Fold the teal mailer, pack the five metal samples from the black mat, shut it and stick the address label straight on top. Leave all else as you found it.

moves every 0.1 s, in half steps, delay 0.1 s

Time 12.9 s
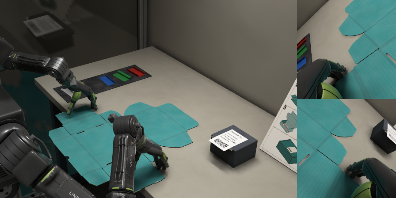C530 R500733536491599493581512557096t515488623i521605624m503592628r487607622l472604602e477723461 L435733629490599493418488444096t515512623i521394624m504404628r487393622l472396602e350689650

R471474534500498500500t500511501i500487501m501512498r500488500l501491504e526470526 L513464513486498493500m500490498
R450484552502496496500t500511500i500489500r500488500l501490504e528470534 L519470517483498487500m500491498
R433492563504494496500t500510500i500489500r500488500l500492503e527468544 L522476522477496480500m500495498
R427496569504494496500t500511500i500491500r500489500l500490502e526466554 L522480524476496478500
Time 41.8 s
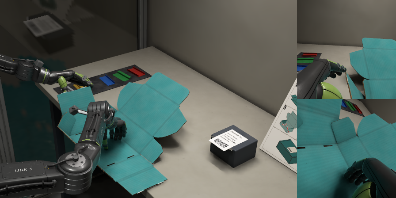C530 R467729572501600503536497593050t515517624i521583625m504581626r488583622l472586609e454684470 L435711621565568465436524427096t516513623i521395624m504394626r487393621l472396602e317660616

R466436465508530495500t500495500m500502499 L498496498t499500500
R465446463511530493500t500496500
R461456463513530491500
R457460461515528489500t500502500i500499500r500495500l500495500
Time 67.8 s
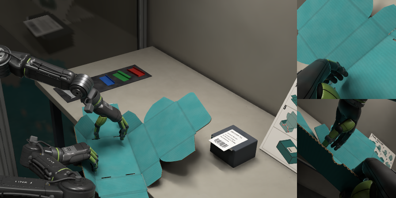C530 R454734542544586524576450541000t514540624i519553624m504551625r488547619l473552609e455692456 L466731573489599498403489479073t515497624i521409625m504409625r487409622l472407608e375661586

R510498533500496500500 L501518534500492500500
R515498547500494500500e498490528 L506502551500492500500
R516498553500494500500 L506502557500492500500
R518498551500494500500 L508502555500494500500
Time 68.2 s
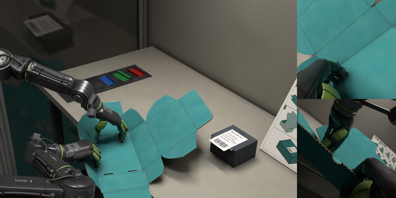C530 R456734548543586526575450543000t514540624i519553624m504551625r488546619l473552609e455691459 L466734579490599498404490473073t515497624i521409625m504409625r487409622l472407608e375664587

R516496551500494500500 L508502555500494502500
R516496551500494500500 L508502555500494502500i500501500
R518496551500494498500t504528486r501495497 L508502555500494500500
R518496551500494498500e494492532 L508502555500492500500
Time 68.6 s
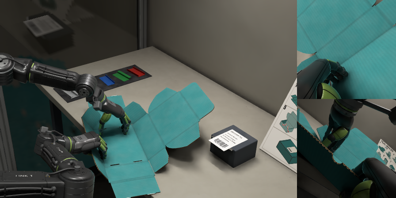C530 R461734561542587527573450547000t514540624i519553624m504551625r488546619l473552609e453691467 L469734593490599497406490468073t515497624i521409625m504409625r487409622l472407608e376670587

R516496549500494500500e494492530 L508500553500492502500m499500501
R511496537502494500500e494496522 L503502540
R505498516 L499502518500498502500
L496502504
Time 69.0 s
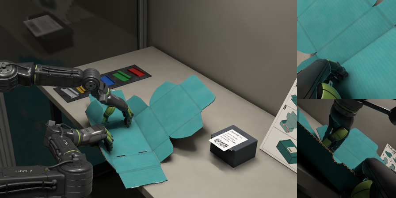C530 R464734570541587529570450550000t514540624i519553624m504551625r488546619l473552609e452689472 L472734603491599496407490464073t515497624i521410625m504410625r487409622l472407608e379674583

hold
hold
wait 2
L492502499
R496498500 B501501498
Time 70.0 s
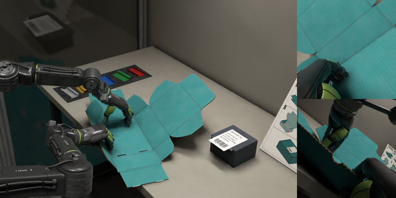C530 R464734570541586530570450550000t514540624i519553624m504551625r488546619l473552609e452690472 L472734603491600497407490464073t515497624i521410625m504410625r487409622l472407608e378672587

R490498499498498500500 L484502501498496502500m500499500 B504506493
R488498499498496500500 L482502501 B505507492
R488496499500496500500 L480502501500496502500 B505507491
R488496499500496500500 L480502501500496502500m500499501 B505508490
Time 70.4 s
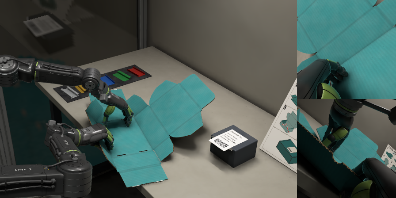C530 R464734570541587529570450551000t514540624i519553624m504551625r488546619l473552609e452690472 L471734603491600496407490464073t515497624i521410625m504409625r487409622l472407608e378670593

R486498497500496500500 L478502498500494502500 B506509489
R486498497500496500500 L476502500500494502500e485482511 B506509488
R484498499500494500500 L474502500500496502500 B507510487
R484496497500494498500 L472502500500494502500 B507510486
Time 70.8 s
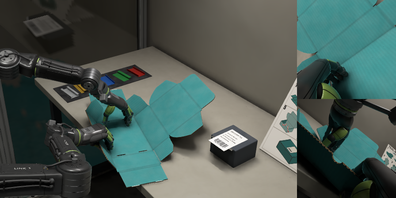C530 R464734570540587529571450550000t514540624i519554624m504551625r488546619l473552609e451690472 L471734603491600497407491464073t515497624i521410625m505409626r487409622l472407608e378666600

R482496499500494498500 L472502500498494502500m499499500 B508511485
R482498497500494500500 L472502500498494502500 B508512485
R480498497500494502500t504527487i501485493m500495497 L472502500500494502500 B508512484
R480498497500494500500 L470502500500492502500 B509512484
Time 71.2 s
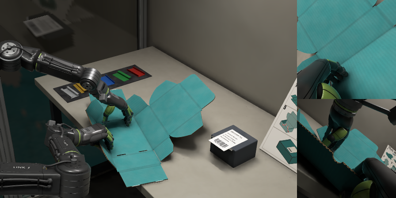C530 R464734570541586529570450550000t514540624i519554624m504551625r488546619l473552609e451690471 L471734603491600496407491464073t515497624i521410625m504409625r487409622l472407608e380662607

R480496497500494500500 L470502498500492502500 B509513484
R480498499500492500500t501528487i497487494m500496498r501497498e502492494 L470502500500494502500m499500500 B509513483
R478496498500492500500 L468502502498494502500 B509513482
R480496499500492500500 L468502500498492504500 B510514482
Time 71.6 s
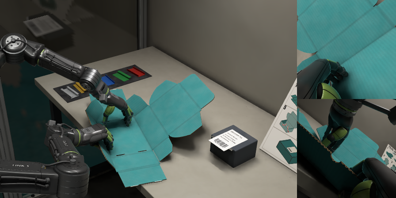C530 R464734570541586530570450550000t517540624i523554624m504550624r488545618l473552609e450689471 L471734603492600497407491464073t515497624i521410625m504409625r487409622l472407608e382659615

R480498497500492500500 L468502498500492504500m500500501 B510514483
R480500497500494500500t501527487i497486493r501497498 L468502500500492502500e487482507 B510514483
R478498496500494500500 L466502500500492502500e488478505 B510514482
R478496498500492500500 L466502500500492502500m500501501e487486509 B509514481
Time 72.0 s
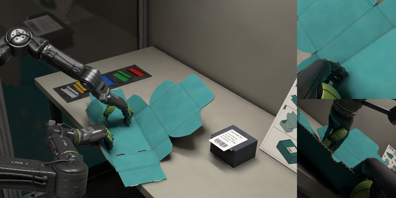C530 R464734571541586530570450550000t516540624i522554624m504550625r489546618l473552609e449690471 L471734603491600496407491463073t515497624i521410625m504408625r487409622l472407608e386655622

R480498499500492500500i498485493r500498498 L466502500500494502500e487492511 B509514482
R480498497500492500500 L466502500500494502500e489492509 B510514483
R480498497500494500500 L468504500500492504500e489492507 B510513483
R482496497500494500500t501528487i502483492m501495498r500499499l500499500 L470504500500492504500m500502500e492492505 B509513482
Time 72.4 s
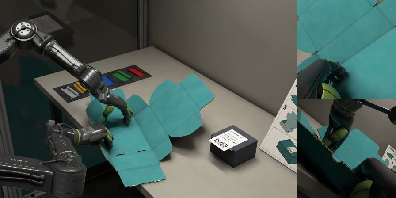C530 R464734571541586530570450551000t516540624i517553624m504550625r488546618l473552609e448690471 L471734603492600497407491464074t515497624i521410625m504408626r487409622l472407608e391652629

R480498497500494500500 L468504498500492502500 B509513483
R480496497500494500500 L468502498498494502500m500502500 B509513484
R480498499500494500500 L470504500498494504500 B508512484
R482498499500494500500 L472504500500494504500 B508512484
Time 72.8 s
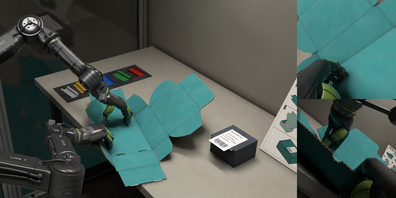C530 R464734571541586529570450551000t515540624i517553624m504551625r488547618l473551609e447690471 L471734603492600496407491463073t515497624i521410625m504408625r487409622l472407608e394650634

R482498497500494500500 L472502498500494502500 B508511485
R484498497500494500500 L474502498500494502500 B508511486
R484498497502494500500t501527487i503482492m500494497 L474502498500494502500m499503501 B507510487
R486498499502494500500 L476502498500494502500 B506509488
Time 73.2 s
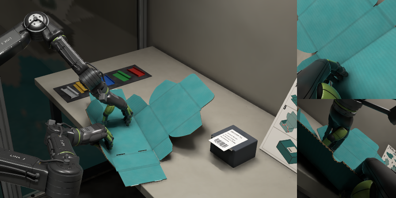C530 R464734571541586529570450551000t515540624i517553624m504551625r488547618l473551609e445690471 L471734603491600496407491463073t515497624i521410625m504409625r487409622l472407608e399649639

R486496499500496500500e500494500 L476502498 B506509489
R488496497500496500500e500492500 L478502498500496504500m500503500 B506509490
R488498499500496500500t500527487r500499500 L480504501500496504500 B505508490
R490498499500496500500 L482504501498496502500 B504506491
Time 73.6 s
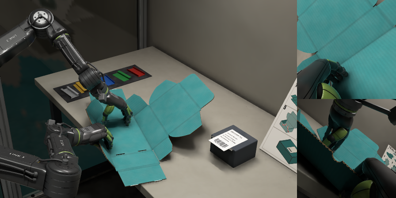C530 R464734571541586530570450550000t515540624i518553624m503550625r488547618l473551609e444689470 L471734604491600497407490463073t515497624i521410625m504409625r487409622l472407608e403647643

R490496499500496500500 L482502499e498494498 B504506492
R492496497 L484502497500498502500e500494496 B504505494
R492498499500498500500 L486504499500498504500 B503504495
R494498500 L488504499 B502503496
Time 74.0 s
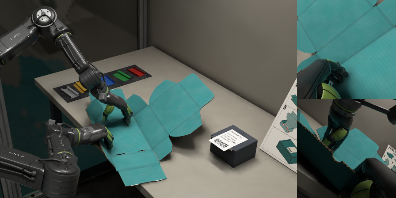C530 R464734571541586530570450550000t515540624i518553624m503550625r488547618l473551609e444689470 L471734604492600496407491464073t515497624i521410625m504409625r487409622l472407608e405646644

R494498500500498500500 L490502497500498502500m500503501 B502503496
L492502497
Lm501503501
L494502498
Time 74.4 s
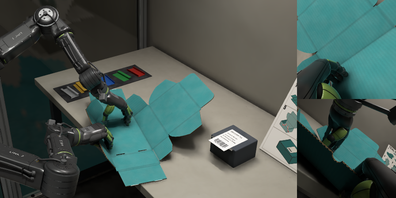C530 R464734571541587529570450551000t515540624i518553624m503550625r488547618l473551609e443689470 L471734604491600496407491463073t515497624i521410625m504410625r487409622l472407608e407646645

hold
Rt499527487
hold
Lm500502500
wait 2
L498458506498498494500t500505500i500494500m500497500r500495500l500496498e482504525
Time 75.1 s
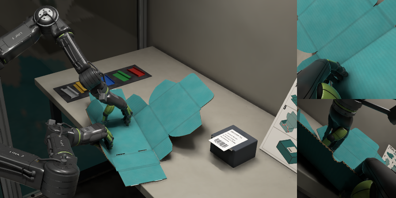C530 R464734571541586530570450551000t515540624i518553624m503550625r488547618l473551609e443689470 L471734604491600497408491463073t515497624i521410625m504409625r487409622l472407608e406646645

L497416512495494490500m500496500e462508549
L494402524491490481500i500496500m500495500r500496500l500497499e450498552
L490410531490488477500t500504500i500497500m500494500r500496500l500498499
Rt498527487r501500500 L487424543488486473500m500496500l500498499
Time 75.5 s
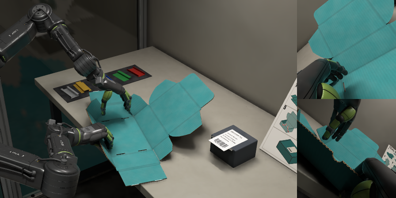C530 R464733571541586530570450551000t515540624i518553624m503550625r488547618l473551609e443689470 L470716608505599491410501457085t514503624i521403625m504404626r487403622l472402606e396645656

L484442557486486473500i500498500
L477462572484488473500
L472478586482488473500e401544569
L467488590480488474500e395566564
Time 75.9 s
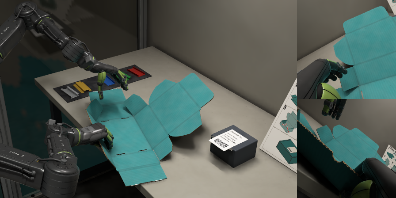C530 R464734571541587530570450551000t515540624i518553624m503550625r489547618l473551609e443689470 L467707623527594481416513447089t514505624i521401625m504402625r487401622l473403606e377651670

L467490592480488474500e392584556
L467498594482488475500e389580542
L467504592484488473500
L465516590486488473500
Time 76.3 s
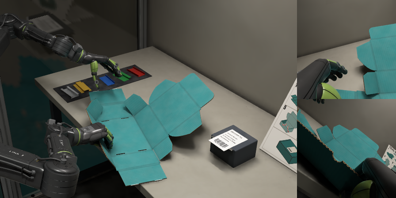C530 R464734571541586530570450551000t515540624i518554624m503550625r489547618l473551609e443689470 L460706644548583471425521437089t514505624i521401625m504402625r487401622l473403606e353668680

L467528588488490473500
L470536584488490471500
L470542580490490473500
Rt497527487i501482491r499500500 L476552560491492479500
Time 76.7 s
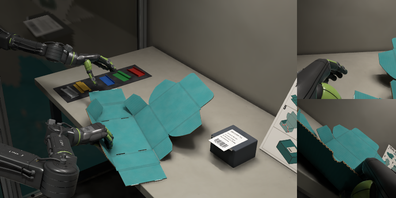C530 R464734571541587529570450551000t515540624i518554624m503550625r489547618l473551609e443689470 L454713663566569469436530430089t514505624i521401625m504402625r487401622l473403606e334680679

L485562535493496483500
Ri500484492 L496566506495498490500
Ri497488495m501494497 L505558480496500496500
Ri497490495 L513540461
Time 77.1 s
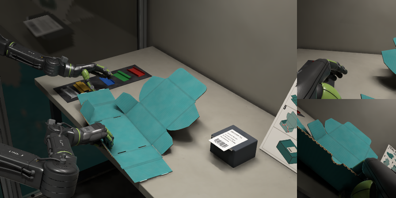C530 R464734571541586530570450550000t515540624i523552624m503551625r488550619l473551609e443689470 L453726666572562468439532427089t514505624i521401625m504402625r487401622l473403606e333681679

L518522451500500498500e552486506
Ri499487494m501492496e500502500 L515492457e528498502
L512464469498502502500t501503500i500497500m500496500r500496500l499495498
L510450475498504504500
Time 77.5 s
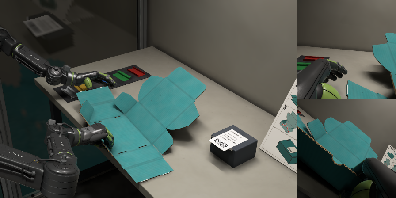C530 R464734571540587530570450551000t515540624i521553624m504552626r487550620l473551609e443690470 L457728658572561467439532427089t514505624i521401625m504402625r487401622l473403606e342679680

L512448475500506504500t501504500i500496500m500496500r500496500l499495497
L516454471500510504500t500505499i500496499m500495500r500495500l500495497
L520458467500514506500t500505499
L523462466499516508500t500504499
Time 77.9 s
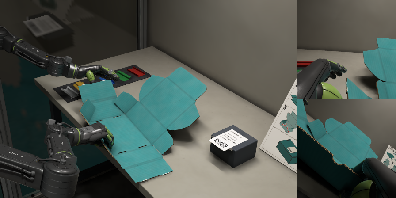C530 R464734571541586530570450551000t515540624i521553624m504552626r487550620l473551609e443690470 L460717651566564461433528432096t515512623i521395625m504394626r487393622l473399604e344677680

Re498500502 L523466462499520508500e524492502
L521470457502522506500t501501500
L519476457502522506500
R498500498 L514480471500516502500t502500500
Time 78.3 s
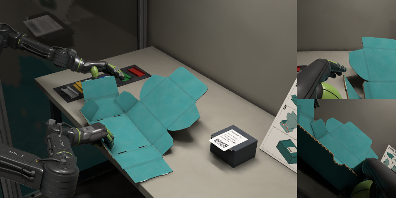C530 R464734571541586530570450551000t515540624i521553624m504552626r487550619l473551609e443690470 L464712644557567453423525442096t514513622i521394624m504394626r487393622l473398604e348675680

Rt497526487m501491495r501497498
L498498496500500500500t503500500
hold
hold
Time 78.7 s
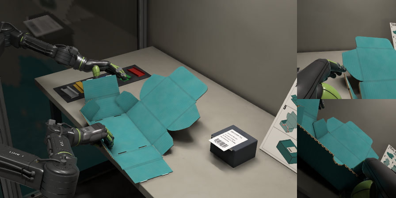C530 R464734571541586530570450551000t515540624i521553624m504551625r488549619l473551609e443690470 L466711641554567450420524446096t514513623i521394624m504394626r487393622l473398603e350674680

R502498500493500510500 L500496498
R506496500484502521500 L502496500t503500501
R506494502480502525500 L504498502
R504496502480500527500e510452527 L506498502
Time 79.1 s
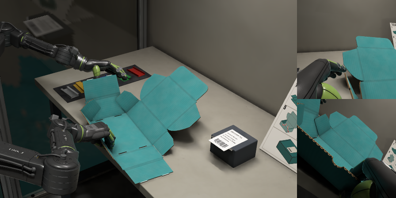C530 R464734571530593521576464554000t515540624i521553624m504551625r488549619l473551609e445684473 L466711642554567450420524446096t515513623i521394624m504394626r487393622l473398603e351674680

R506496502480500527500 L506496500t502499500
R506496500482500525500 L504496500500500500500
R506496500482502525500 L504496500
R506496502480502527500 L504496500t503499500
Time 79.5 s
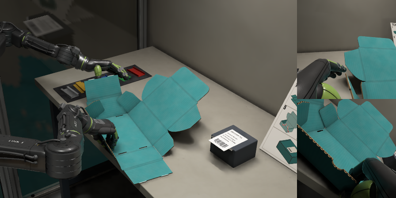C530 R465733572511599508581487557000t515540624i521553624m504551625r488548618l473551609e446676478 L468711642554567450419524446096t515512623i521394624m504394626r487393622l473398603e352674680

R506496502480500527500e504468532 L504496500t503499500
R506498502480500527500t498528487r500500501 L504498500t502499500e504498500
R504498500480502527500 L504498500t502499500e508492499
R504498502482502525500 L506494500500502500500t501499500
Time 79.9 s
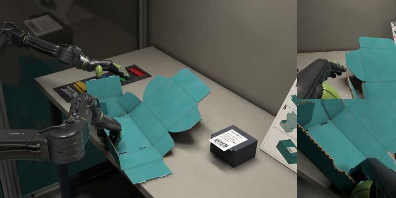C530 R466733572490599493582512556000t515539624i521553624m504551625r488548619l473551609e447670485 L469711643554567450420524446096t516512622i521394624m504394626r487393622l473397603e353673680

R502508500489500517500 L502498500t502498501
R498512498
R498510498 Lt503497501
Lt502497500
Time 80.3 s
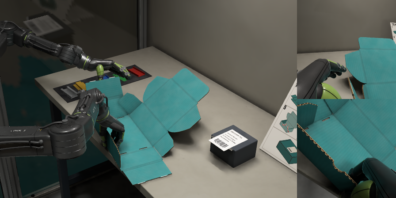C530 R466735572483598489581520555000t515539624i521552624m504550625r488548619l473551609e447671488 L469711643554567449419524447096t516510623i521394624m504394626r487393622l473397603e353673680

R498502498
hold
Lt502499501
Lt501499501
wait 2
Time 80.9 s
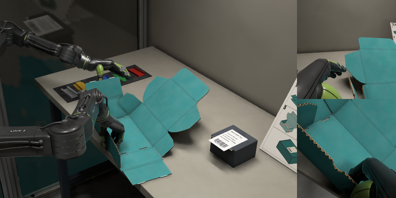C530 R466735572483598489581520555000t515539624i521552624m504550625r488548619l473551609e447671488 L469711643554567449419524447096t516508623i521394624m504394626r487393622l472397603e353673680

Lt501499500
Rt499529486r500501501 L500498494
hold
Lt500500499
hold
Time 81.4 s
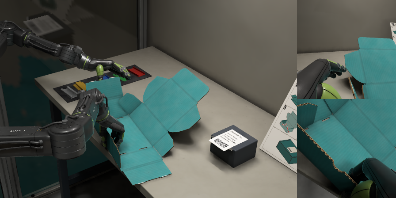C530 R466735572483598489581520555000t515539624i521552624m504550625r488549620l473551609e447671488 L469711643553567449419524447096t516508623i521394624m504394626r487393622l472397603e354673680

Lt501499500
L498496498
hold
hold
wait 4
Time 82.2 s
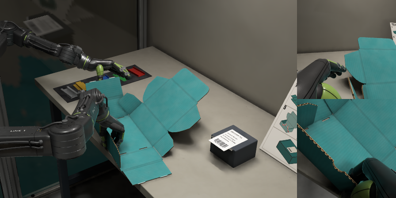C530 R466735572483598489581520555000t515539624i521552624m504550625r488549620l473551609e447671488 L469711643554567449419524447096t516508623i521394624m504394626r487393622l472397603e354673680

hold
Lt502500500
hold
hold
hold
hold
Lt503500501
hold
Lt503499500
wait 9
Rt500530486r500499500
hold
hold
hold
